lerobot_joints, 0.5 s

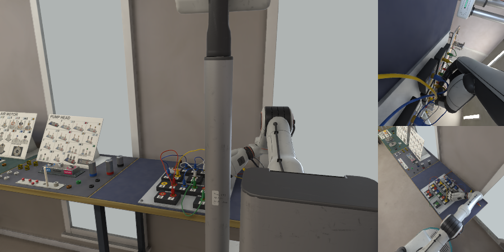R joints -6 57 69 -80 -122 10, 628 310 916, 11 92 -37, -99 9 -7, 0, tips 23 51 156, 27 77 158, 9 64 89, -14 62 79, -32 59 72. Torso joints 500. Base. Camera -566 71 1477, 93 26 -26, 27 -96 -2
{"j1.pos": -5.9, "j2.pos": 56.6, "j3.pos": 69.0, "j4.pos": -79.8, "j5.pos": -122.1, "j6.pos": 9.5, "grip.pos": 0, "thumb_x.pos": 23.2, "thumb_y.pos": 50.8, "thumb_z.pos": 155.6, "index_x.pos": 26.6, "index_y.pos": 76.7, "index_z.pos": 158.4, "middle_x.pos": 9.5, "middle_y.pos": 63.7, "middle_z.pos": 88.7, "ring_x.pos": -14.3, "ring_y.pos": 61.7, "ring_z.pos": 79.2, "little_x.pos": -31.8, "little_y.pos": 59.2, "little_z.pos": 72.1, "t1.pos": 499.9, "forward.pos": 0.0, "left.pos": 0.0, "turn_left.pos": 0.0}

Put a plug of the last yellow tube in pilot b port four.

{"j1.pos": -5.7, "j2.pos": 58.0, "j3.pos": 68.6, "j4.pos": -80.1, "j5.pos": -121.5, "j6.pos": 7.9, "grip.pos": 0, "thumb_x.pos": 25.0, "thumb_y.pos": 60.2, "thumb_z.pos": 151.3, "index_x.pos": 28.2, "index_y.pos": 66.8, "index_z.pos": 152.5, "middle_x.pos": 9.4, "middle_y.pos": 63.8, "middle_z.pos": 89.5, "ring_x.pos": -14.6, "ring_y.pos": 61.3, "ring_z.pos": 79.5, "little_x.pos": -30.8, "little_y.pos": 59.3, "little_z.pos": 73.0, "t1.pos": 499.9, "forward.pos": 0.0, "left.pos": -0.1, "turn_left.pos": 0.0}
